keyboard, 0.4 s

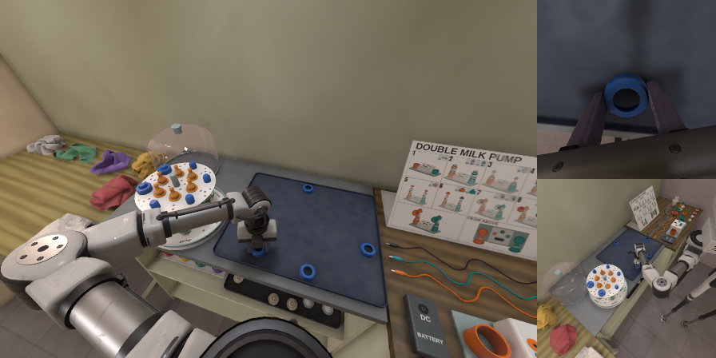R -33 598 336, 0 100 0, 100 0 5, 46. Base. Camera 627, 0 66 75, 100 0 0

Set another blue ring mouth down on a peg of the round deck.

> a22 r71 w4 x6
